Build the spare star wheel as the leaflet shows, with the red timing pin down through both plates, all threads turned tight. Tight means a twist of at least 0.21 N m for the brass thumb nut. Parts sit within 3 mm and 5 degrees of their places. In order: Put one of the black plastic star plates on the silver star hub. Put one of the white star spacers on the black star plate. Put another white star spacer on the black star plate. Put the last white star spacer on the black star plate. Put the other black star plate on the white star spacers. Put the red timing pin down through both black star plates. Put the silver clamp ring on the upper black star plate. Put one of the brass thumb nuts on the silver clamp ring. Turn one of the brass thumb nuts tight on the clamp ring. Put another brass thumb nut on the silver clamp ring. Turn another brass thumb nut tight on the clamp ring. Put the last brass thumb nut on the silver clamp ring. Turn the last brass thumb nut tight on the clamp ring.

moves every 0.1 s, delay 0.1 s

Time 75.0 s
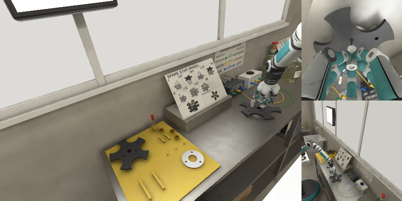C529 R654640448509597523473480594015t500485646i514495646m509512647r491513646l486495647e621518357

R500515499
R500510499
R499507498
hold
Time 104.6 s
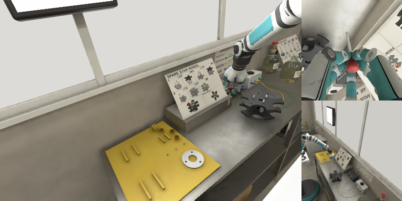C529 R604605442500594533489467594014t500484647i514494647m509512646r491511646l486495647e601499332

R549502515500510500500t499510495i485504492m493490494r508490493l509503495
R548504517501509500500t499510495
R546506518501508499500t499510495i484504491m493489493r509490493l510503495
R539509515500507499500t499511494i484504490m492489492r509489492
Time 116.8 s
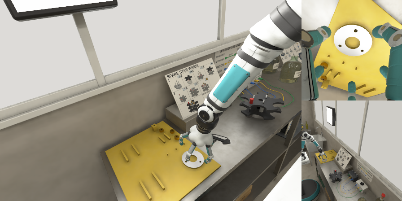C529 R533643376484597519403488481120t500432647i564479647m540555646r460555647l436479647e580497321

R494525508489500491500
R495525507491500492500
R497523505494500495500
R499520503496500497500
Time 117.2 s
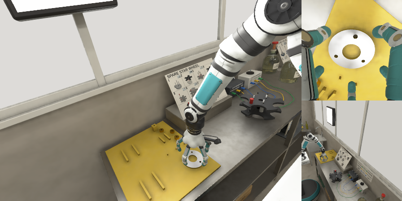C529 R530654379497600503402498482120t500432647i564479647m540555646r460555647l436479647e568506334

R501515501
R501511500
R501505499
hold
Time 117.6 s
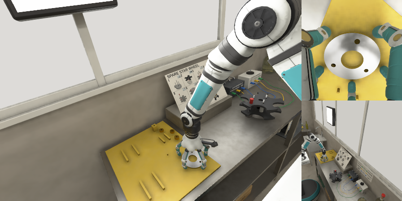C529 R530661379500600500402500482120t500432647i564479647m540555646r460555647l436479647e564511339

hold
Rt500503500i499501500m499498500r501499500l502501500
Rt500507500i496502500m497495500r503496500l505502500
Rt500510500i492503500m495493500r505493500l508503500
Rt500510500i489503500m493491500r506491500l510503500
Rt500502500i489503500m493491500r507490500l511504500
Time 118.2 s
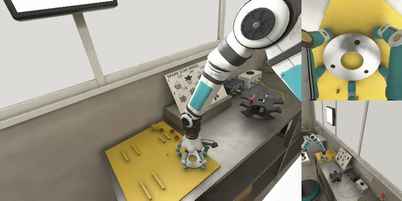C529 R530661379500600500402500482111t500438647i562480647m538551646r462552647l439480647e564511339

Rt500494500i489504500m499500500r499500500l512504500
Rt500508499i483506498m489485498r511485498l517506498
Rt500525496i465512491m478470491r523470491l535512491
Rt500537491i450516481m468457481r532457481l550516480
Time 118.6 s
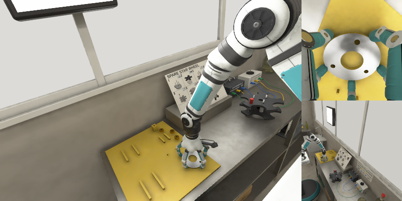C529 R530661379500600500402500482104t500440647i557482647m535548646r464548646l444482647e564511339

hold
Rt500527493i457514484m473465484r526466485l541514484
Ri456514483m472465484r527465484l542515483
Rt500527493i455515483m472464483l543515483
Rr527464483l543515482
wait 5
R502499499
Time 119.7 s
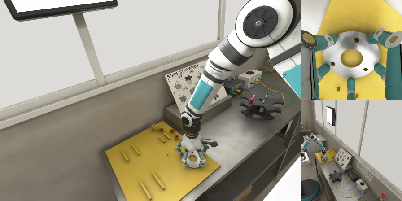C529 R530660379500600500402500482091t500446646i553483646m533542646r467543646l450483646e564511339

R502493499
R502481500
R501471500
R501471500
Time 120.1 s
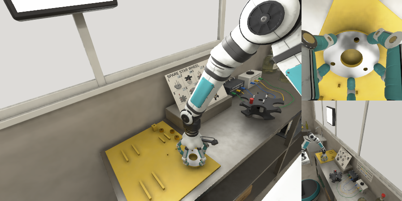C529 R530656379500600500402500482091t500446646i552483646m533542646r467542646l450482646e566509337

R501479500
R501489500
hold
hold
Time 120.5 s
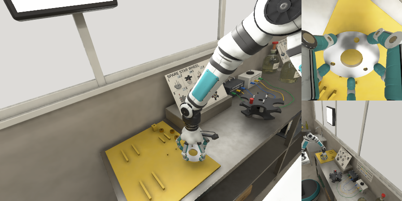C529 R530649379500600500402500482091t500446646i552483646m533542646r467542646l450482646e570505332

R511494506502503501500
R522490513504507503500
R534486519506511504500
R542485524508513504500
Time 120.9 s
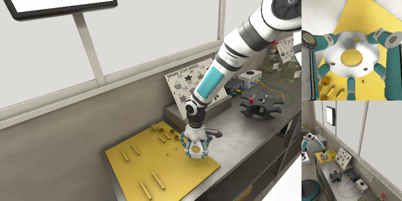C529 R538646385496600505400497491091t500446646i552483646m533542646r467542646l450482646e576502331

R545484526508515504500
R546484526507515504500
R546484526507514503500
R546484527507514503500
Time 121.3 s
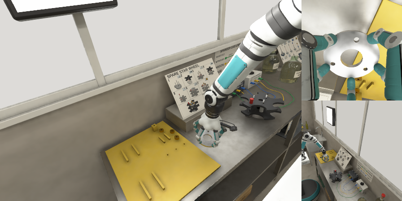C529 R555641395493598516401491510091t500446646i552483646m533542646r468542646l450482646e584499328

R545485527506515502500
R546486527505515501500
R545486528504514501500
R546486528503513501500
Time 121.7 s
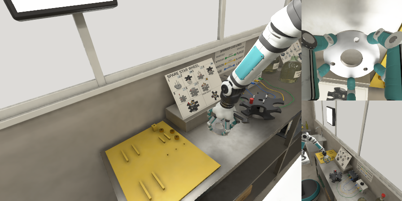C529 R574635407494597525406486530091t500446646i553483646m533542646r468542646l450482646e592497326

R546487528503513500500
R546488528502513500500
R546488528501512500500
R546489528500512500500
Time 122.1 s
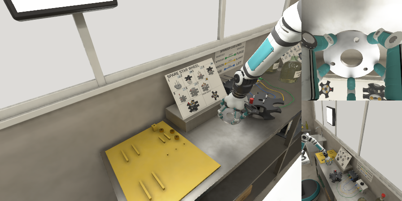C529 R594630420498596529413484547091t500446646i553483646m533542646r468542646l450482646e597498329

R545490527499511500500
R545490528499511500500
R546490528498511500500
R546491528497510501500
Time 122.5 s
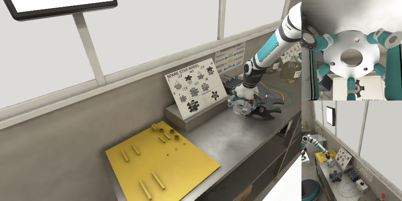C529 R614627432502596527423485562091t500446646i553483646m533542646r468542646l450482646e603501336

R546492528496510501500
R546492528495509501500
R546493528493509501500
R546493528492509502500
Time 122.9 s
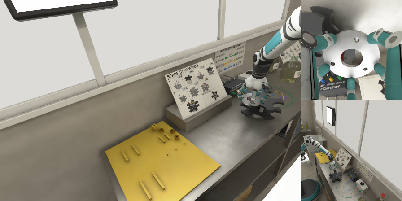C529 R634624445503598519433488573091t500446646i553483646m533542646r468542646l450482646e610508347

R542495527491508502500
R539496525491506503500
R531502520492505502500
R524507515495504501500
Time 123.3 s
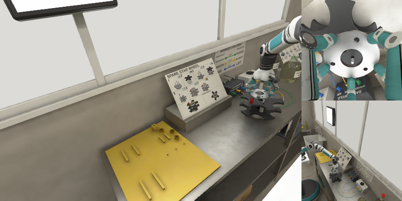C529 R652624456500600504441497581091t500446646i552483646m533542646r468542646l450482646e620523361

R513509508498502501500
R505507502500501500500
R500503499
hold
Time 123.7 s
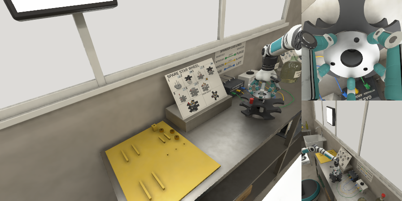C529 R657629459500600500444500583091t500446646i552483646m533542646r467542646l450482646e624533368

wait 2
R500497499
hold
R499497498
R498497498
hold
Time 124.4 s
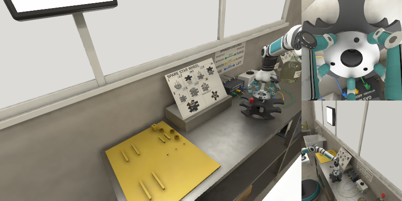C529 R656629459500600500444500583091t500446646i552483646m533542646r467542646l450482646e624533368

hold
R500497498
R500498498
R500500497
R500503497
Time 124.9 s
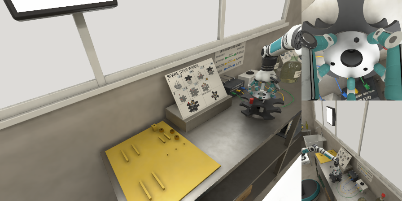C529 R656629459500600500444500583091t500446646i552483646m533542646r467542646l450482646e624533368

R500503498
R500503498
R500502498
R500501498
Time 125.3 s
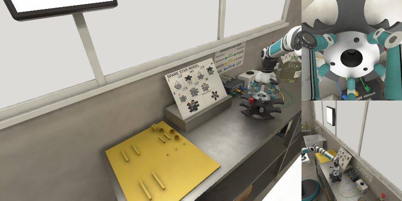C529 R656631459500600500444500583091t500446646i552483646m533542646r467542646l450482646e624534368

hold
hold
R499502499
R499507500
